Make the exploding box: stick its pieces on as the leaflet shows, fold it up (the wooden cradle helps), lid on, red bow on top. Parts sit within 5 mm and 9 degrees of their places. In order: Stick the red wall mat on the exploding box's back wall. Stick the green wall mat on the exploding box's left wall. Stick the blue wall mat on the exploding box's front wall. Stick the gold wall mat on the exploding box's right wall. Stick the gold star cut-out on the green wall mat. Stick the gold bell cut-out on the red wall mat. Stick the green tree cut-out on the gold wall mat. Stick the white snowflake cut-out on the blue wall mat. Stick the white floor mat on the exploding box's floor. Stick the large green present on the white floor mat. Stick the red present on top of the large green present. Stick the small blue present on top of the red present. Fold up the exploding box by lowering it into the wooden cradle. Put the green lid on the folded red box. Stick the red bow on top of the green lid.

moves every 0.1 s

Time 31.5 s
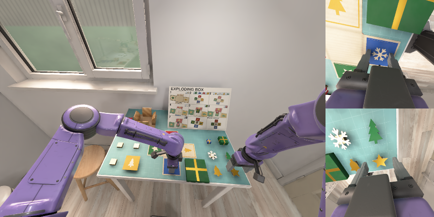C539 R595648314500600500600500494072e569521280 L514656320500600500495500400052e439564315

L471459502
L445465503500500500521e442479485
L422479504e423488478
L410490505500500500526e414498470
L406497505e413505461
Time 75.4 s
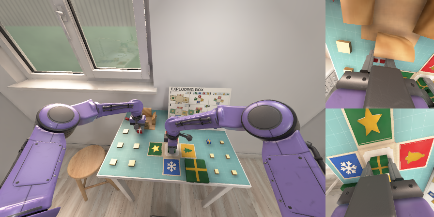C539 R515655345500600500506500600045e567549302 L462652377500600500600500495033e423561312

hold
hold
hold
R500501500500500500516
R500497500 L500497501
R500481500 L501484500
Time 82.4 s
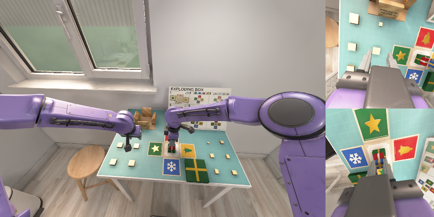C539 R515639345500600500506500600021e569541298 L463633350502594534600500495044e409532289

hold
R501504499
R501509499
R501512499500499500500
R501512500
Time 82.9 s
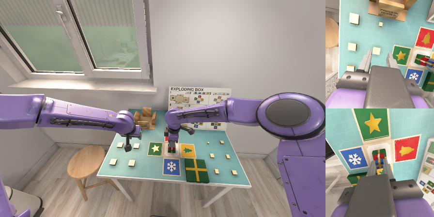C539 R515642345500600500505500600021e569542298 L463633350502594534600500495044e409532289

R501508500
hold
hold
hold
R500501500499500500515
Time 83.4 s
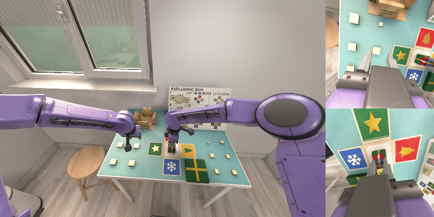C539 R516643345500600501505499600021e569542299 L463633350502594534600500495044e409532289

R500498500
R500486500
R502474498500503500500 L502498500
R513475490498515501500 L509490499
R526484481495529502500 L520482498
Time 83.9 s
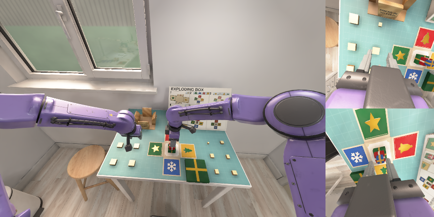C539 R518637344499600499512501599036e571539296 L465631350502594534600500495044e410532289

R541495472493544504500e531479479 L541482497e528490506
R550499466492553506500 L562488496e546491515
R554500463492559508500 L578496495e560494521
R555500463493561510482 L584499494e567498521
R554499463494562511500 L585500494e569502518
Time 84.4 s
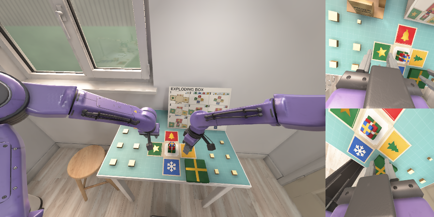C539 R537636330486599495576514564018e585530285 L490627349501594534600501495044e427528294

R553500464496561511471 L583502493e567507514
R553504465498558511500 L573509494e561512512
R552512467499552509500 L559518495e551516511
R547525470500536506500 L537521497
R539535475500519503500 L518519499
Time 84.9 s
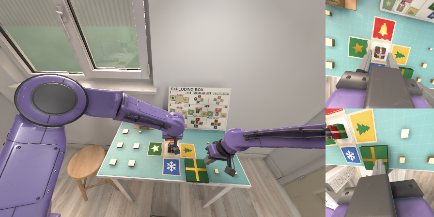C539 R558640318473596508596527499000e599523267 L514632347501594534600501495044e450533300

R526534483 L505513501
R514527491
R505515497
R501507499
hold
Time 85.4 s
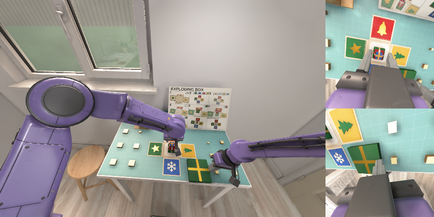C539 R563649314473596508596528497000e602527269 L515635347502594534600500495044e452534300

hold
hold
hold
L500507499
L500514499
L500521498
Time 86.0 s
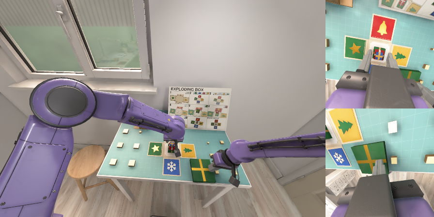C539 R563649314473596508596527497000e602527270 L515637347502594534600500495044e453535300

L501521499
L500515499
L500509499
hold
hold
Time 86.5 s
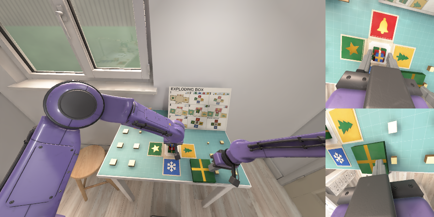C539 R563649314473596508596527497000e602527270 L515642347502594534600500495044e456537301

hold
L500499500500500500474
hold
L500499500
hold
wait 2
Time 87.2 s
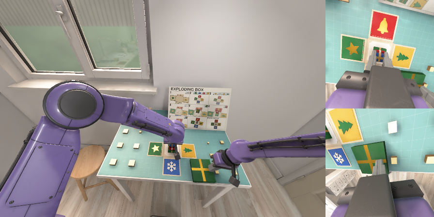C539 R563649314473596508596527497000e602527270 L516642347502594534600500495021e456537301

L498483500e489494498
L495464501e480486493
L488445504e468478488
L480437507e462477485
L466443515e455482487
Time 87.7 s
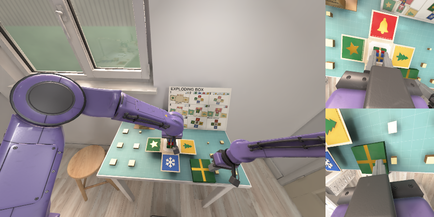C539 R563649314473596508596528497000e602527270 L513631347502594535600500495021e448531298

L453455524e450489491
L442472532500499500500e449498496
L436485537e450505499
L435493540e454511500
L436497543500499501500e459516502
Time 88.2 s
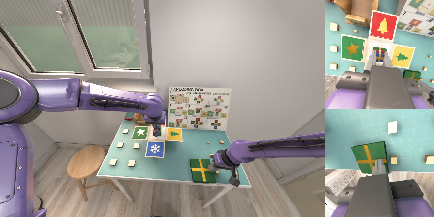C539 R563649314473596508596527497000e602527270 L491616359502594534600500495021e428530296

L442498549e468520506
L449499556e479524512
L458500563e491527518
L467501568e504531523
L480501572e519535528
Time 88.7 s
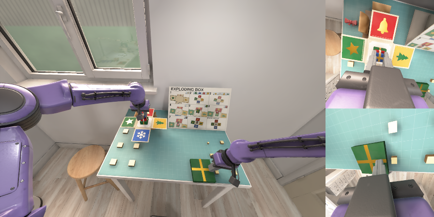C539 R563649314473596508596527497000e602527270 L471616382501594534600500496021e419540301

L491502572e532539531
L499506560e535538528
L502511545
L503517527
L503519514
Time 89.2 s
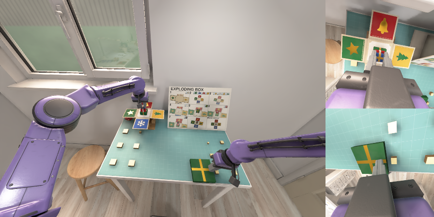C539 R563649314473596508596527497000e602526269 L468619404501594534600501496021e430554311

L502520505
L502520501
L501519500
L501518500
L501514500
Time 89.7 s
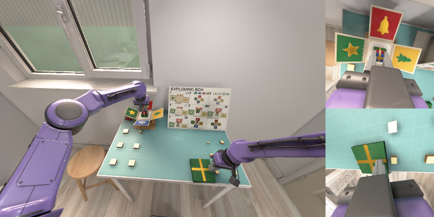C539 R563649314473596508596527497000e602526270 L468625406501594535600501496021e432558313

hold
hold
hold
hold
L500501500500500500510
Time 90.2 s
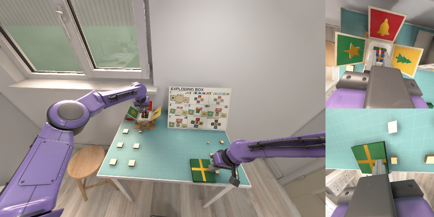C539 R563649314473596508596527497000e602526270 L468628406501594535600500496021e432558313

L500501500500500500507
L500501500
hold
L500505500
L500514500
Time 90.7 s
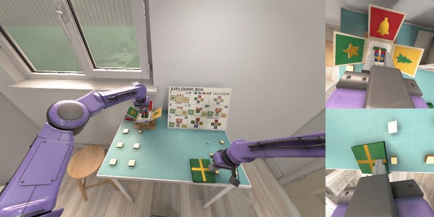C539 R563649314473596508596527497000e602526270 L468628406501594535600500496028e432558313

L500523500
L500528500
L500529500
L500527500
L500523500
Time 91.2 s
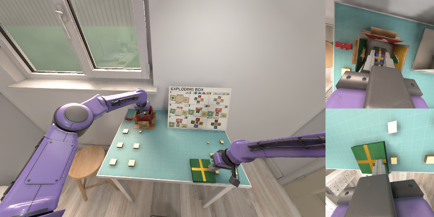C539 R563649314473596508596527497000e602526270 L468638405501594534600500496028e433562314

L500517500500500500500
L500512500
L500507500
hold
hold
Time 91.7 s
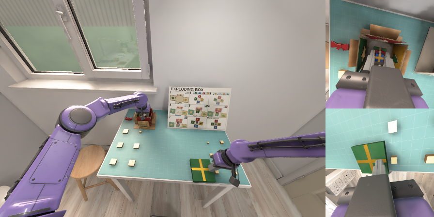C539 R563649314473596508596527497000e602527270 L468642406501594535600500496028e434565315

hold
R505499501498499492500 L500502500500500500519
R510498501497498485500 L500499500e497502501
R516498501496498478500 L500487500
R518498500495499476500 L499471501
R517501499495500476500 L499457500
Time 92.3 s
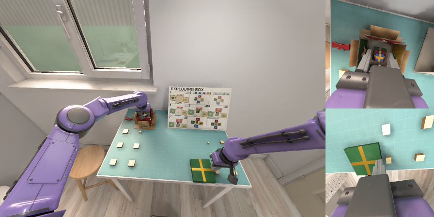C539 R567648314492600504600508498000e587521273 L468639405501594535600500496047e433563314

R514504498495501478500 L502454497
R509510499496501483500 L510466483498500500500
R504513500 L519482466496500500500e492474491
R501512500499500495500 L532494445493500500500e491470487
R500508500 L541498430492500499500e494468486
